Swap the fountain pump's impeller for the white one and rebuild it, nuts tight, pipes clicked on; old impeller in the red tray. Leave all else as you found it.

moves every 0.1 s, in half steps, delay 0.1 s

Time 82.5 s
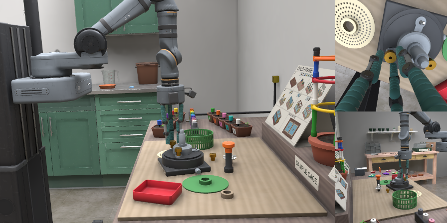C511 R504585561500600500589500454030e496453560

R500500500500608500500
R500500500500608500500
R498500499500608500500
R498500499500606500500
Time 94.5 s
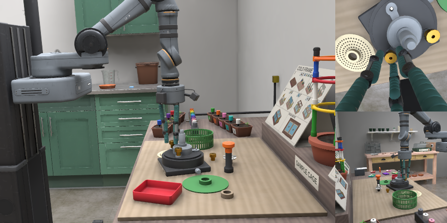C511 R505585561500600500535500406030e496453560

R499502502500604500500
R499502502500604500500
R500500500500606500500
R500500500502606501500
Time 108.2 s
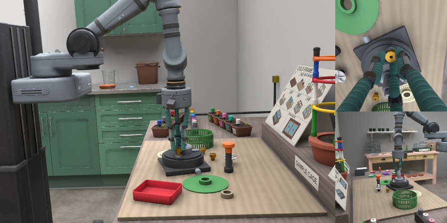C511 R509585539500600500420500441024e495454540

R500498500498410499500
R500498500498442499500
R500498500500480500500
hold
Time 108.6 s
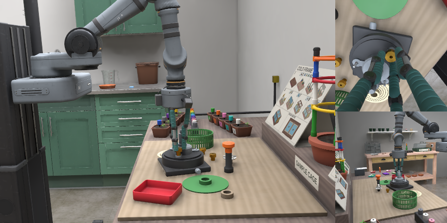C511 R509585539500600500461500408024e494454540

hold
R500498500500500500510
R500498500500500500507
hold
hold
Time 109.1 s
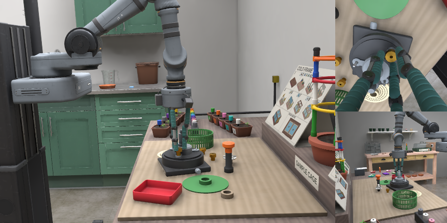C511 R509585539500600500461500408030e494454540

R500500500500508500500
R500500500500546500500
R500500500500586500500
R500500500500606500500
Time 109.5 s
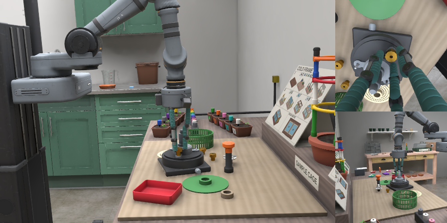C511 R509585539500600500448500415031e495454540

R500500500500610500500
R500500500500608500500
R500500500500608500500
R500500500500608500500
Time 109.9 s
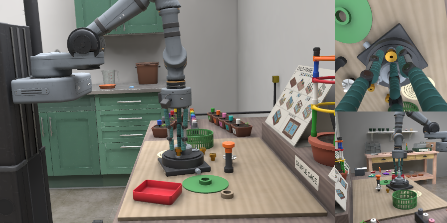C511 R509585539500600500402500478031e496454541

R500500500500608500500
R500500500500608500500
R500500500500610500500
R500500500500610500500
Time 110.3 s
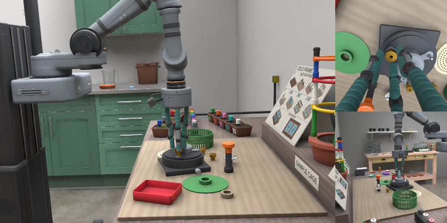C511 R510585539500600500417500556031e497453541

R500500500500608500500
R500500500500608500500
R500500500500608500500
R500500500500608500500
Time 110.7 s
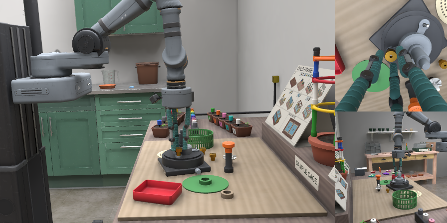C511 R510585539500600500486500599031e497453542

R500500500500608500500
R500500500500610500500e493502513
R498500499500608500500
R497500501498608499500
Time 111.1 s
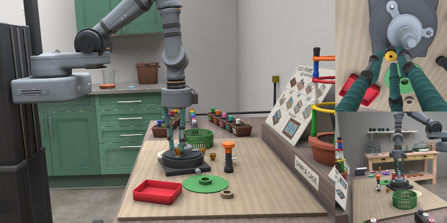C511 R510585539500600501563499578031e497453543

R501500498498608499500
R501500498500608500500
R500500500500610500500
R500500500500608500500
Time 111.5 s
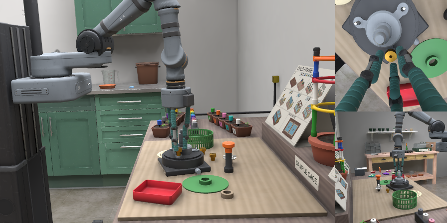C511 R509585539500600500600500507031e495454545

R500500500500608500500
R500500500500608500500
R500500500500610500500
R500500500500610500500
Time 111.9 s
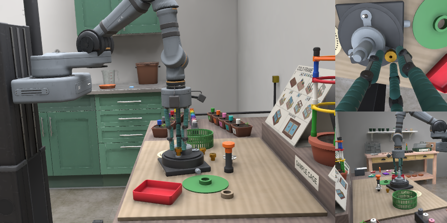C511 R509585539500600500573500432031e493454546

R500500500500600500489
R500502500500562500500
R500502500500522500500
hold
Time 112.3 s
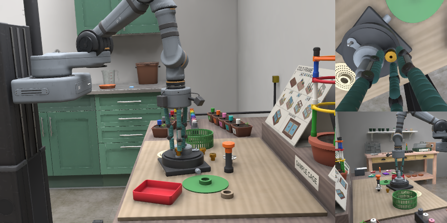C511 R509585539501600500514500401026e492455548

R500502500500492500500
R500502500500456500500
R500500500500416500495
R500500500498396499500
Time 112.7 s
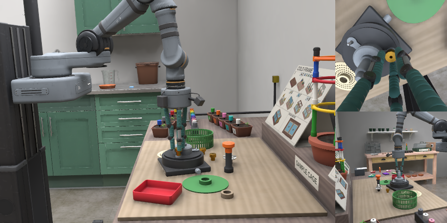C511 R509585539501600500526500403024e492455547

R500500500498394499500
R500500500500396500500
R500500500499396502500
R500500500499394502500
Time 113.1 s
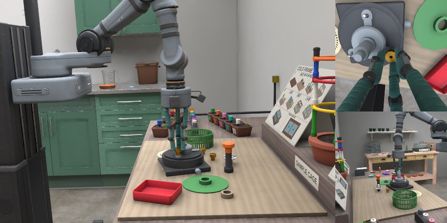C511 R509585539501600500586499449024e494454546

R500500500500394500500
R500500500500396500500
R500500500500396500500
R500500500500396500500
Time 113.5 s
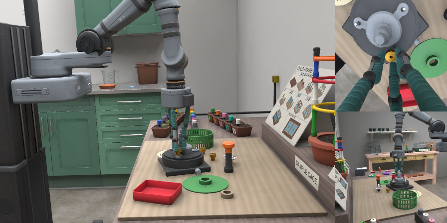C511 R509585540500600500596500526024e495454545

R500500500500394500500
R500500500500394500500
R500500500500396500500
R500500500500396500500
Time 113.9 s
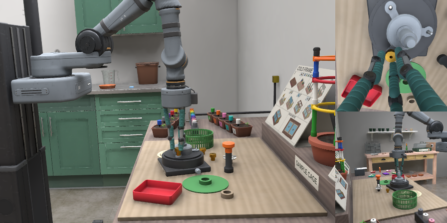C511 R509585539500600500549500587024e497453543

R500500500500394500500
R500500500500394500500
R500500500500394500500
R500500500498396499500
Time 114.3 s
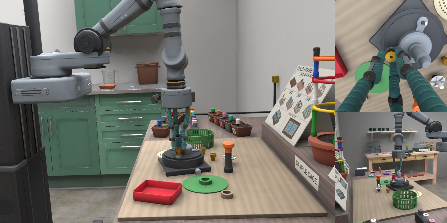C511 R509585539500600500473500596024e497453542

R500500500498396499500
R500500500500396500500
R500500500500394500500
R500500500500394500500
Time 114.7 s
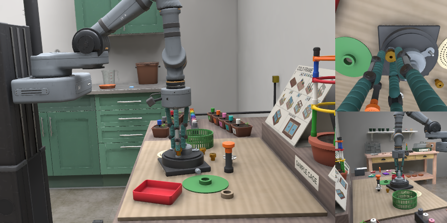C511 R509585540501600500412501548024e497453542

R500500500499394502500
R500500500499394502500
R500500500500396500500
R500500500500396500500
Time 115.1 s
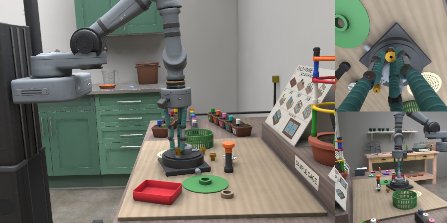C511 R509585539500600500404500471024e497453541

R500500500500394500500e490502492
R500500500500394500500
R500500500500402500500
R500500500500440500500
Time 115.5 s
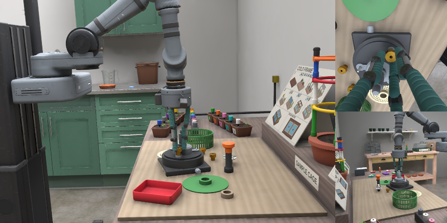C511 R509585539500600500454500411024e495454540

R500500500500478500500
hold
hold
R500500500500500500510
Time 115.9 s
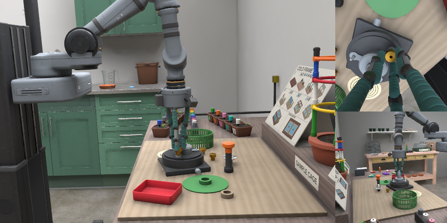C511 R509585539500600500479500402024e494454540

R500500500500500500506
hold
hold
R500500500500508500500
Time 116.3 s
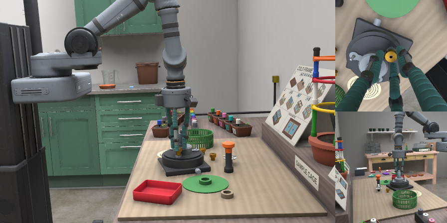C511 R509585539500600500479500402030e494454540

R500500500500546500500
R500500500500588500500
R502500501500606500500
R500500500500608500500
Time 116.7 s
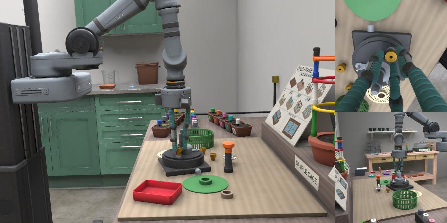C511 R509585539500600500439500421030e495454540

R500500500500610500500
R500500500500610500500
R500500500500610500500
R500500500500610500500
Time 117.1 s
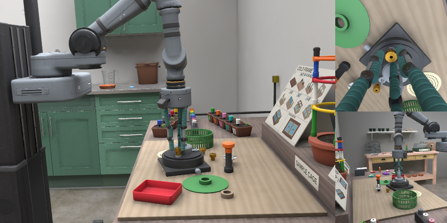C511 R509585539501600500400501490030e496453541

R500500500500610500500
R500500500500608500500
R500500500500608500500
R500500500500610500500
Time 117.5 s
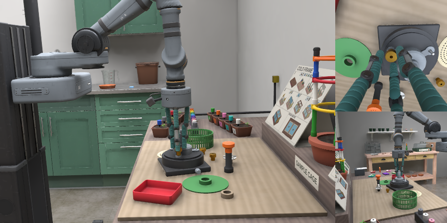C511 R509585539501600500426500567030e497453541

R500500500500608500500
R500500500500608500500
R500500500500608500500
R500500500499608502500
